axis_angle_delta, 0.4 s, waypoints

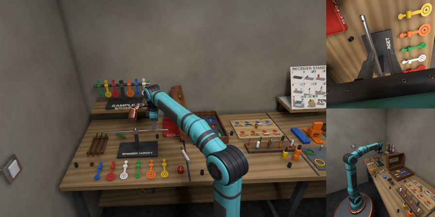R 686 8 214, 3 1 -100, -87 49 -2, 29. Base. Camera -215 454 939, 74 -42 -52, -51 -86 -4

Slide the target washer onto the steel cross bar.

position: -11.2 -11.4 -3.2; rotation: -0.91 0.38 -0.18 3.7
base: 0.0 0.0 0.0
